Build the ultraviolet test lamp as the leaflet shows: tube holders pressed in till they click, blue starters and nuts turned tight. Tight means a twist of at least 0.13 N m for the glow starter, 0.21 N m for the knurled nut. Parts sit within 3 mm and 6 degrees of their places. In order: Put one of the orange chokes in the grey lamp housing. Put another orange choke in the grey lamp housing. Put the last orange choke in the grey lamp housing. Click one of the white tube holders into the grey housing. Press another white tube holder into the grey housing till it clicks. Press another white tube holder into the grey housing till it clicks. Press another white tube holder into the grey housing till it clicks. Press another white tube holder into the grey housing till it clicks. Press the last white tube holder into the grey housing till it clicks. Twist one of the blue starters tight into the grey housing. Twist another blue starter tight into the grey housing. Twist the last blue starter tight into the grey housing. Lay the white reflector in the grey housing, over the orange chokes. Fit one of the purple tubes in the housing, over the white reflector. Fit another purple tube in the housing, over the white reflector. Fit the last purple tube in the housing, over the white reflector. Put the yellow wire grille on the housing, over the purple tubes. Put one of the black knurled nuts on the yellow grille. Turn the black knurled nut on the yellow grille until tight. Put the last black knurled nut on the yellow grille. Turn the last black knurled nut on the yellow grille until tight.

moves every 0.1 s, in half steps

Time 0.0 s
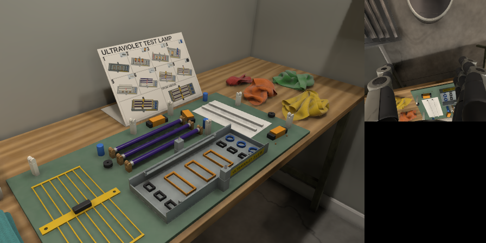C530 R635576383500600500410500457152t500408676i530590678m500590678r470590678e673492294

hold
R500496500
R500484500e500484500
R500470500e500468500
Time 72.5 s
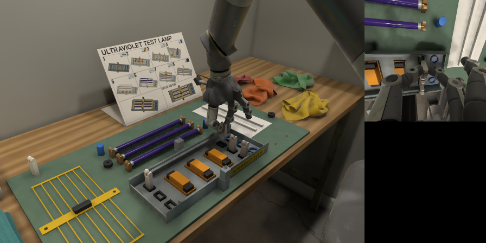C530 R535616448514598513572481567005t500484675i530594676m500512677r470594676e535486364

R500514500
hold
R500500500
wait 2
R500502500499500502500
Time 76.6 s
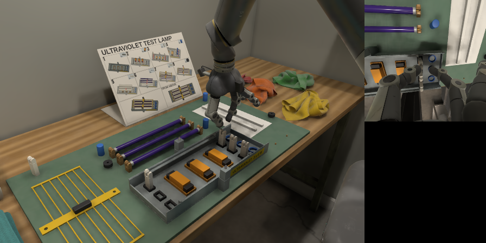C530 R536610452510599509578486561018t500478676i530624657m500520678r470624657e539484365

R524472571496548503500
R531490592495564506500t500497500
R538504605496572507500
R540508610500578509500
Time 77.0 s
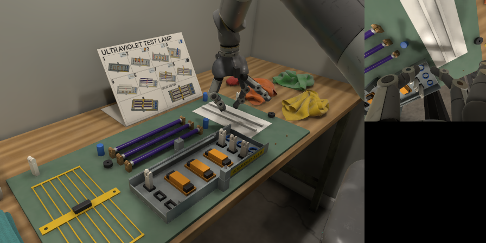C530 R543608472509600501598491515025t500475676i530625657m500523678r470624657e536494380

R540506610502578510500
R542506611502578510500
R542508611503578508500
R540508610504578509500
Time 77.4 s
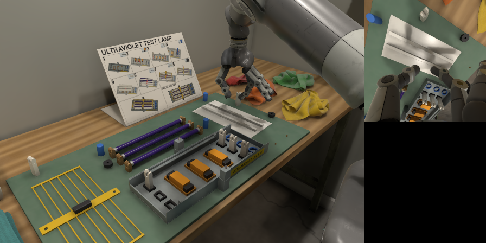C530 R552610497503600498589496455026t500474676i530625657m500523678r470624657e541513401

R539508608507578508500
R541508604508574506500
R533508593508566506500
R529508580509556505500
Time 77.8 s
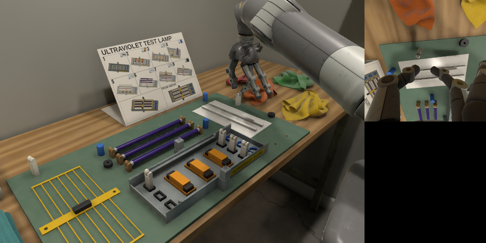C530 R560612518499600501553501415026t500474676i530625657m500523678r470624657e555532418

R520506557507540504500
R511504535505524503500
R504502518505510503500
R501500507504502502500
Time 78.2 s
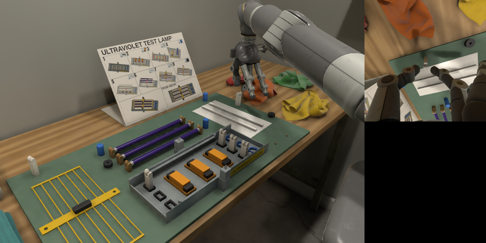C530 R562613525498600504539504408026t500474676i530625657m500523678r470624657e565540423

hold
hold
hold
hold
R500506500500502500500
